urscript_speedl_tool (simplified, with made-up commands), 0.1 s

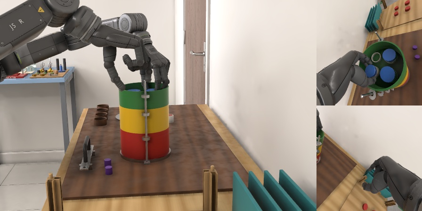R -55 155 869, 25 97 7, 93 -26 26, 28, tips 15 17 124, 15 77 126, 7 44 74, -10 40 66, -22 39 59. L -22 251 1232, 0 100 3, -66 -2 75, 40, tips 15 -19 124, 24 -73 126, 6 -74 125, -10 -43 56, -22 -42 51. Base. Camera 456, 0 24 97, 100 2 0

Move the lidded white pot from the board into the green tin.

right: speedl(in_tool([0.000, 0.000, 0.000, 0.00, 0.00, 0.00]), a=5)
right: rq_move(179)
right: set_thumb([0.000, 0.000, 0.000])
right: set_index([0.000, 0.000, 0.000])
right: set_middle([0.000, 0.000, 0.000])
right: set_ring([0.000, 0.000, 0.000])
right: set_little([0.000, 0.000, 0.000])
left: speedl(in_tool([0.004, -0.002, -0.047, 0.00, 0.00, 0.00]), a=5)
left: rq_move(145)
left: set_thumb([0.000, 0.000, 0.000])
left: set_index([0.000, 0.000, 0.000])
left: set_middle([0.000, 0.000, 0.000])
left: set_ring([0.000, 0.000, 0.000])
left: set_little([0.000, 0.000, 0.000])
set_base([0.000, 0.000, 0.00])
